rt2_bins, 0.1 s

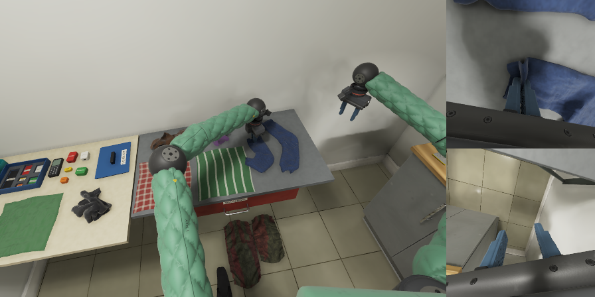R 771 -577 911, 0 0 -100, 94 35 0, 47. L 889 -171 776, 0 0 -100, -99 -13 0, 4. Base. Camera 145 148 1645, 64 -13 -75, -28 -96 -7

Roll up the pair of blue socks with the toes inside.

0 128 128 128 128 128 128 147 124 128 140 127 129 127 253 128 128 128
